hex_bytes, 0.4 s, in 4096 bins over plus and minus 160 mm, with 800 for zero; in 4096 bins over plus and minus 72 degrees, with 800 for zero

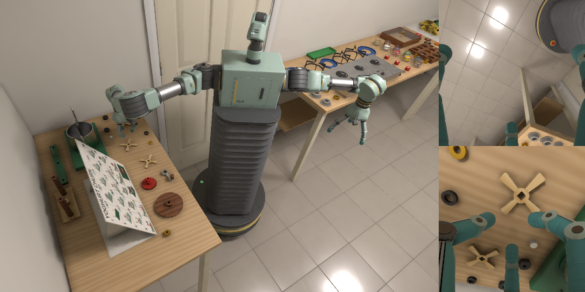R -411 1032 1024, 0 100 0, -94 0 -33, 46, tips 0 -31 147, 27 15 146, -27 16 147. L 642 827 898, 0 100 -1, -100 0 -3, 142, tips 0 82 147, 71 -41 147, -71 -41 147. Base. Camera 1113, 5 73 68, 100 -7 0

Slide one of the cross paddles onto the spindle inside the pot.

86A82484B800800800ADE8008008008008008008008008007FF7FF801800800800000800800800800800800800800800800800800
